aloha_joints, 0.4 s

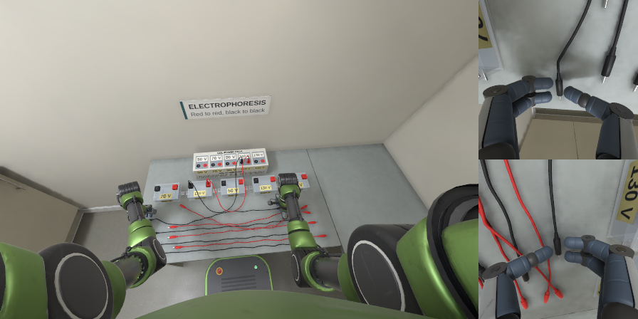R joints 5 -2 83 -4 -114 -7, 394 -253 841, 12 0 -99, 99 3 12, 15, tips 0 -16 128, 12 16 130, -12 15 130. L joints 30 10 67 -20 -109 -34, 396 439 840, 5 -1 -100, -100 6 -5, 15, tips 0 16 129, 12 -15 130, -12 -15 130. Torso joints 797. Base. Camera 103 -6 1790, 55 -5 -84, -9 -100 0
[0.521, 0.181, 1.176, -0.354, -1.903, -0.602, 0.12, 0.000, 0.016, 0.129, 0.012, -0.015, 0.130, -0.012, -0.015, 0.130, 0.089, -0.033, 1.445, -0.071, -1.984, -0.129, 0.12, 0.000, -0.016, 0.128, 0.012, 0.016, 0.130, -0.012, 0.015, 0.130, 0.797, 0.000, 0.000, 0.000]

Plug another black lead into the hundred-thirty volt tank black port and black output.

[0.529, 0.224, 1.059, -0.309, -1.875, -0.493, 0.10, 0.000, 0.017, 0.129, 0.012, -0.014, 0.130, -0.012, -0.014, 0.130, 0.078, 0.050, 1.286, -0.085, -2.006, -0.126, 0.11, 0.000, -0.016, 0.129, 0.012, 0.015, 0.130, -0.012, 0.014, 0.130, 0.797, 0.000, 0.000, 0.000]
